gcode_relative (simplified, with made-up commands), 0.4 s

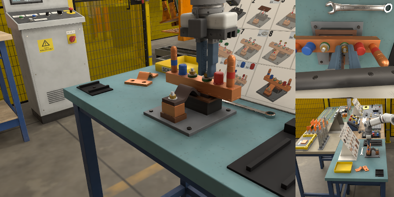R 621 -356 952, 0 0 -100, 28 -96 0, 13. Base. Camera 253 -817 1120, 40 84 -36, 89 -45 -6

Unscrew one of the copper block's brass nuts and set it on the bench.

G91 G1 X0.0 Y0.0 Z0.0 A0.0 B0.0 C0.0 S0.0
